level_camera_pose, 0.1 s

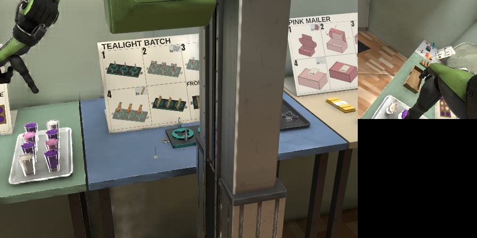R -437 400 1005, 0 100 0, -97 0 -23, 72, tips 15 -12 123, 15 106 124, 6 43 74, -10 40 66. Base. Camera 648, -1 44 90, 100 3 0
R391600501500600500403500477072t500500500i500500500m500500500r500500500 B500500500

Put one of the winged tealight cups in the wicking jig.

R390600501500600500403500477072 B487500492
